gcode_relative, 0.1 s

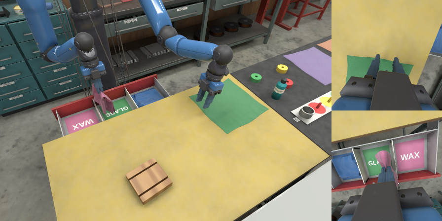R 334 -97 896, 21 0 -98, 1 -100 0, 3. L 628 274 899, 1 -26 -97, -100 -5 0, 38. Base. Camera 1144 -189 1564, -60 33 -73, 47 88 0

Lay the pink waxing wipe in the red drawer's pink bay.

T1 G91 G1 X0.0 Y0.0 Z0.0 A0.0 B0.0 C0.0 S0.0
